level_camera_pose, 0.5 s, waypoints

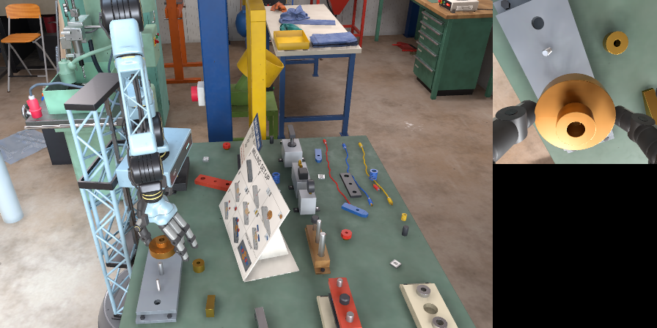R -286 947 1055, 3 100 -2, 93 -4 -35, 77, tips 0 -51 177, 30 95 177, 0 49 178, -30 95 176. Base. Camera 1103, -1 53 85, 100 2 0
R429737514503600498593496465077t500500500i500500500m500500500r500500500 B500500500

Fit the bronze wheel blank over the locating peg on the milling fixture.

R424748514502600497593497463062t500529493m500459490
